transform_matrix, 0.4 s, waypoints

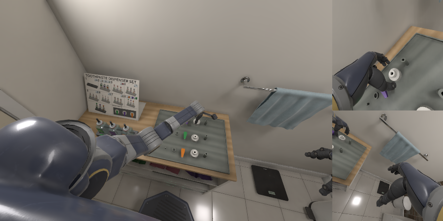R 411 -361 335, 0 0 -100, 100 9 0, 96, tips 15 -12 123, 21 106 124, 4 106 125, -13 107 122, -28 104 102. L 661 58 72, 0 0 -100, -100 4 0, 64, tips 15 -7 124, 24 -86 126, 6 -86 125, -10 -40 66, -22 -39 60. Base. Head 26 50. Camera 103 33 771, 57 28 -77, 44 -90 0
right matrix: -0.088 0.996 0.000 0.411 0.996 0.088 0.001 -0.361 0.001 0.000 -1.000 0.335; gripper: 0.096; thumb: 0.015 -0.012 0.123; index: 0.021 0.106 0.124; middle: 0.004 0.106 0.125; ring: -0.013 0.107 0.122; little: -0.028 0.104 0.102
left matrix: -0.041 -0.999 -0.003 0.661 -0.999 0.041 -0.001 0.058 0.001 0.003 -1.000 0.072; gripper: 0.064; thumb: 0.015 -0.007 0.124; index: 0.024 -0.086 0.126; middle: 0.006 -0.086 0.125; ring: -0.010 -0.040 0.066; little: -0.022 -0.039 0.060
base: 0.000 0.000 0.000
head: 0.455 0.874

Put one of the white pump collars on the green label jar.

right matrix: -0.088 0.996 0.000 0.411 0.996 0.088 -0.001 -0.361 -0.001 0.000 -1.000 0.335
left matrix: -0.026 -1.000 0.001 0.664 -1.000 0.026 0.005 0.060 -0.005 -0.001 -1.000 0.029; thumb: 0.015 -0.008 0.124; middle: 0.006 -0.087 0.125; ring: -0.010 -0.040 0.065; little: -0.021 -0.039 0.060
